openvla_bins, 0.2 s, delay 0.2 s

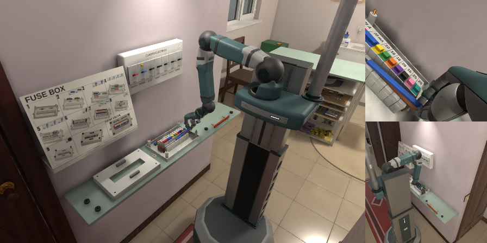R 44 40 1484, -2 79 61, -78 -40 48, 4, tips 15 37 125, 21 57 125, 4 56 125. Base. Camera 936, 3 -83 -56

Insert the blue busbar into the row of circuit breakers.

128 129 128 128 128 128 0 128 128 128 128 128 128 128 128 128 128 128 128
